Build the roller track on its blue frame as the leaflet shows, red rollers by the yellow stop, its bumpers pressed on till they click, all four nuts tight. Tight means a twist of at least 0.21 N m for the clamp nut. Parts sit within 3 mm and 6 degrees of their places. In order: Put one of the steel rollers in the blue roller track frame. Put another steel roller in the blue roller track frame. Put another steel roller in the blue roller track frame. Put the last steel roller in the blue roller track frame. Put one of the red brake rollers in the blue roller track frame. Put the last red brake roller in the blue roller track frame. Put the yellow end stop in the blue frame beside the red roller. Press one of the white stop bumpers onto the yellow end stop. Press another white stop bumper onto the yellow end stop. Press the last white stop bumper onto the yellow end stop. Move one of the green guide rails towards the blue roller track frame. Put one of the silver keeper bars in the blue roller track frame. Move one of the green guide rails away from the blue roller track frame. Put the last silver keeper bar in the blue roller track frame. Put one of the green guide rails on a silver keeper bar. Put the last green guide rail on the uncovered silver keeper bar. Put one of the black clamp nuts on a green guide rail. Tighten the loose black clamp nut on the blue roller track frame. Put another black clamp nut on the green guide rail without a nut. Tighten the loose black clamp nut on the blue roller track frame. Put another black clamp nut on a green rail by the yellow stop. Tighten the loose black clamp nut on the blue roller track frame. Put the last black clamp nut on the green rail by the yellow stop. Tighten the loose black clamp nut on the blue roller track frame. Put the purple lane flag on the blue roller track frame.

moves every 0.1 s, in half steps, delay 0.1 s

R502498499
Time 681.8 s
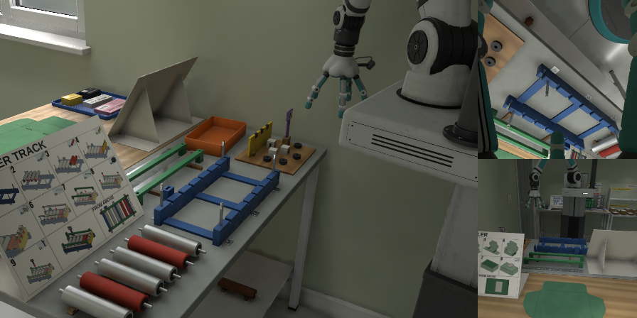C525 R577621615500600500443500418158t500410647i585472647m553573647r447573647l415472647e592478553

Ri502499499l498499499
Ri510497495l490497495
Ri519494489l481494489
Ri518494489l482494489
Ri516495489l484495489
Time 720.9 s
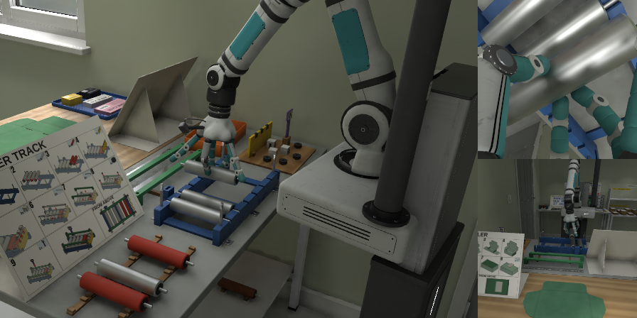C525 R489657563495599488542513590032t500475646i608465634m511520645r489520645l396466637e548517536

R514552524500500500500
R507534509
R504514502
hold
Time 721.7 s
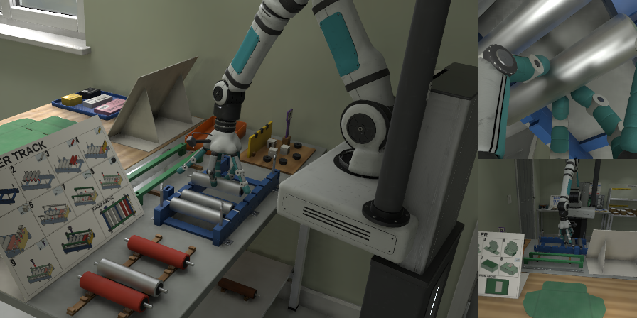C525 R494670572495599487542514590032t500475646i608465634m511520645r490520645l396466637e541523544

R503518500502502503500
R504524499
R503526500500500503500
R503526500
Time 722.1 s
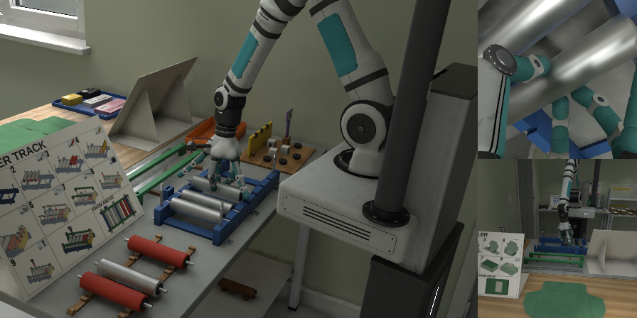C525 R494674572493599489542513590032t500475646i608465634m511520645r490520645l396466637e540524546

R503522500
R502512499
hold
hold
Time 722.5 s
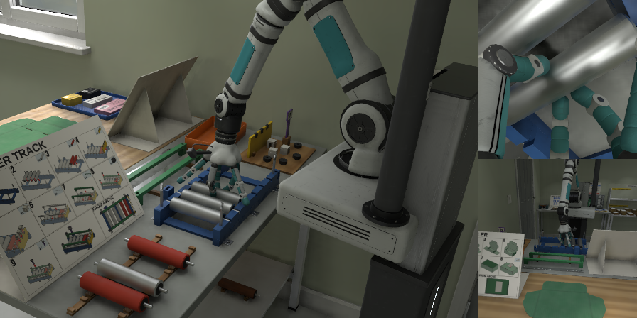C525 R494679572493599488542514590032t500475646i608465634m511520645r490520645l396466637e537527548

hold
R503498500t500517492i503499497m495487494r505488494
Rt500499500i501500500m500499500r500499500l499500500
Rm500501500r500501500
Rm501501500r499501500
Rt500501499i500499500l501500500
R502498499t500500499i498500502m501501500r499501500l502500502
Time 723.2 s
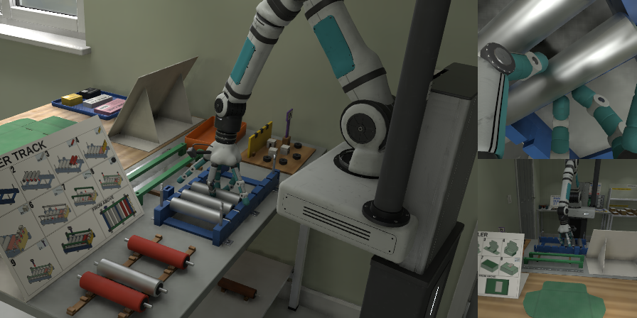C525 R494678572492599488542514590035t500472647i607465634m512522646r489522645l396466637e537527548

R503486500t500497500i498500502m503503500r497503500l502501502
R502472499t500497500i500501500
R501452494i502500498m503503500r497502500l497499498
R495440484i504499496m503501500r496501501l494498495
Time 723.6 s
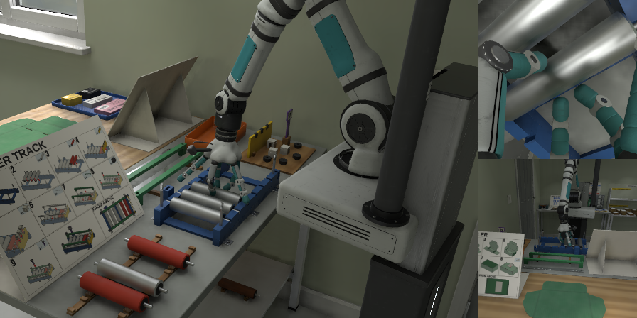C525 R494676572492599488542514590041t500470646i606465635m514524646r487524645l397467638e539526547

R478438453i504499497m503501500r496501501l492497493
R464444422497500500500
R454460399m502500501r498500501
R448478388i504498497l496499496
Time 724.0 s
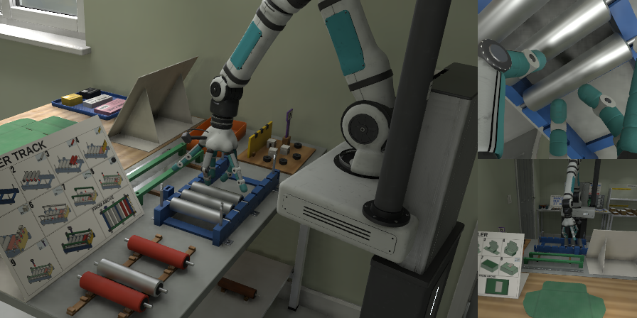C525 R489663562492599488542514590045t500469646i607466635m517526646r483525646l391465633e544519537

R447490384496500501500i504498497r499500500
R445496385494500502500i504498496l497499497
R445498385494500502500i503499497l496499496
R447498384494500502500l497499497
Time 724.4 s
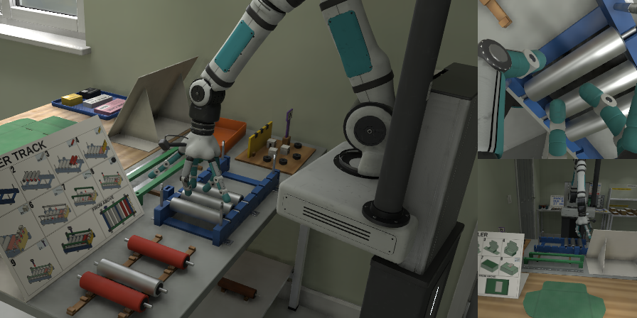C525 R479661541493599487542515590046t500469646i611464631m519525647r482525647l390464632e542518527

R446498382492500503500i502500498l497499497
R444500384492500503500i503499497
R444504387
R445510385494500502500
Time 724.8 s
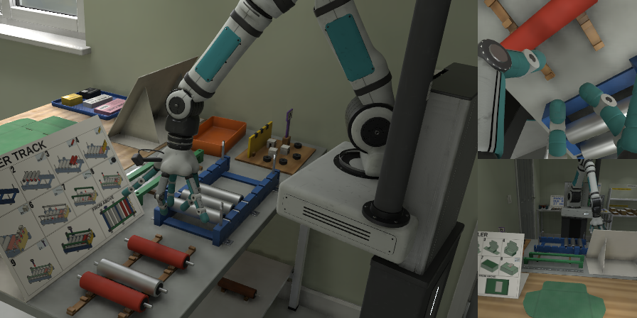C525 R468661515492598483542518589046t500469646i610464631m519525647r482525646l389464631e536520518

R446520387l497499497
R449532393
R459548413497500502500
R472558438l498499498
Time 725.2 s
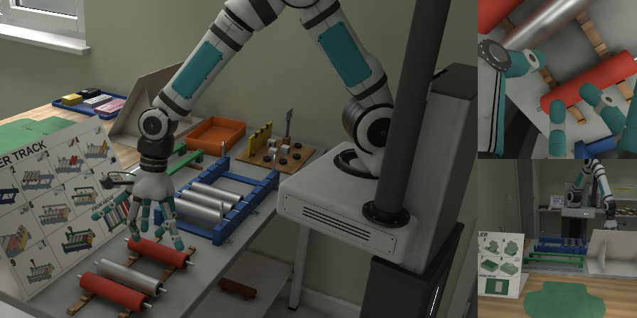C525 R455665488491598481542521589046t500469646i612464630m519525647r482525646l388464631e527526508

R485550468
R494534489
R500516500
R501504502498500501500
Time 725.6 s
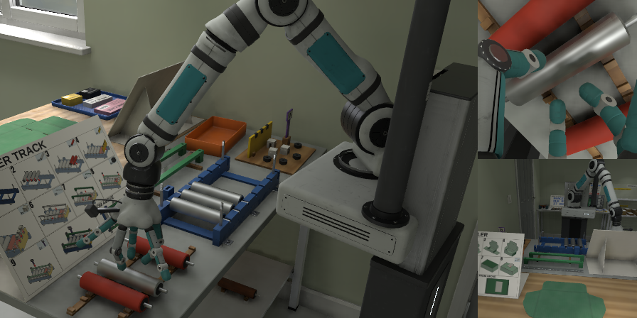C525 R451675479491598480541522588046t500469646i612464630m519525647r482525646l387463629e518534503

hold
hold
hold
R503508500t500498500m501501499r499501500
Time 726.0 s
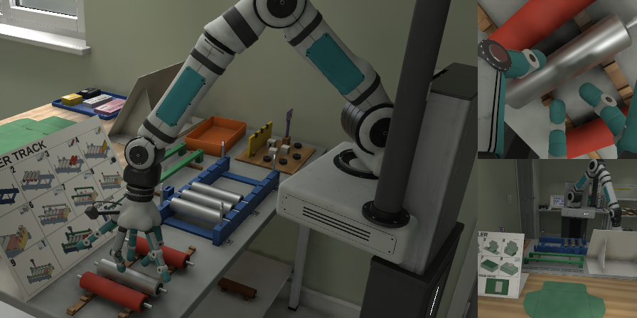C525 R451676479491597480541522588046t500469646i612464630m519525647r482525646l387463629e518534503

R503516500
R502524499m501501500
R502528499
R502526499l501500500
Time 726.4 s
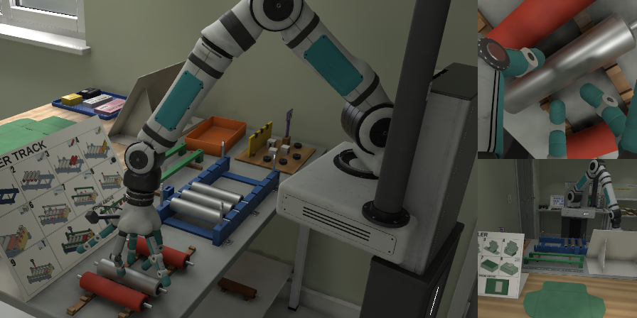C525 R451680479491597480541522588049t500467646i612464630m519526646r481526646l387463629e516536503

R503520500
hold
R503502500l496499497
Rl496499496
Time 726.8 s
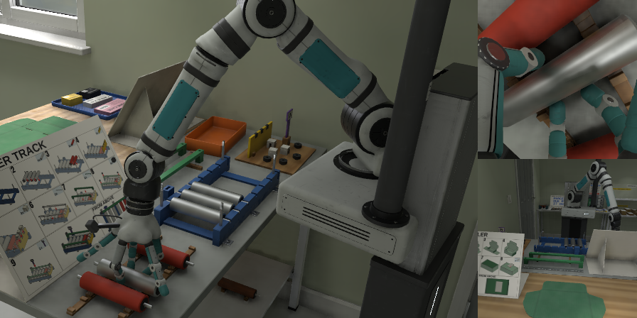C525 R450684479491597480541522588050t500467646i612464630m520527647r481526646l391464632e514539502

hold
Rt500501500i501500499m499499500r501499500l499500499
Rt500504500m497496500r502496500
hold
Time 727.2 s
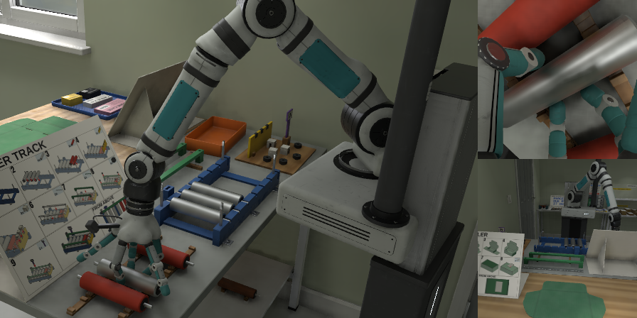C525 R450684478491597480541522588049t500467646i612464630m519526647r481526646l387463629e513539502

Rt500504500m497496500r503496500
Rt500504500m497496500r503497500
Rt500504500m497496500r500501500
Rt500511495i501500499m494491495r506492496l502501502
Rt500522488i498500501m488483489r512483490l506502505
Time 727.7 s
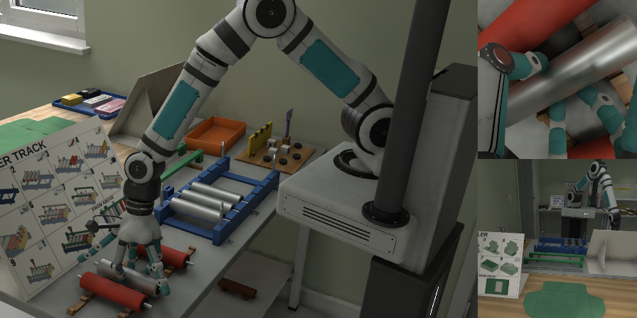C525 R450684479491597480541522588040t500472647i611464631m517523647r484523647l387464629e513539502

Rt500530480i495501504m483476482r516476484
Ri494502505m486477484r513478485l506502505
Rt500530481i496502503m488476486r512477486l506502505
Ri497501502m490476486r511477486l506502505
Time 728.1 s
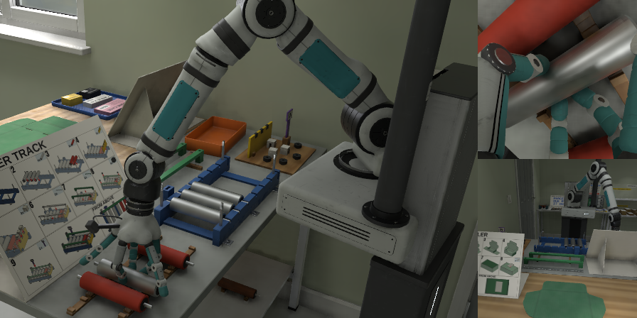C525 R450684478491597480541522588033t500474645i604466637m511521645r488521645l393465634e513539502

Rr510476486l506502504
Ri506498495l494498494
Ri507498495
Rl490496491
